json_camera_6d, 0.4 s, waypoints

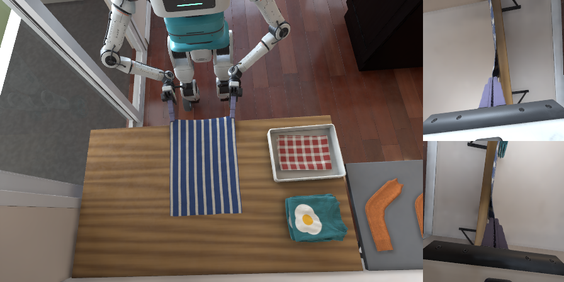R -201 -108 1183, 16 93 -32, -7 -31 -95, 2. L 106 -124 1163, -8 95 -31, 7 32 95, 2. Base. Camera 1899, -7 -30 -95
{"right": {"position": [-0.201, -0.108, 1.183], "rotation": [0.985, -0.173, -0.013, -0.067, -0.313, -0.947], "gripper": 0.002}, "left": {"position": [0.106, -0.124, 1.163], "rotation": [-0.994, -0.058, 0.092, 0.069, 0.318, 0.946], "gripper": 0.002}, "base": [0.000, 0.000, 0.000]}

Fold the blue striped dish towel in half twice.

{"right": {"position": [-0.204, -0.117, 1.129], "rotation": [0.984, -0.175, -0.025, -0.063, -0.219, -0.974], "gripper": 0.003}, "left": {"position": [0.103, -0.133, 1.109], "rotation": [-0.995, -0.060, 0.080, 0.065, 0.219, 0.974], "gripper": 0.003}, "base": [0.000, 0.000, 0.000]}
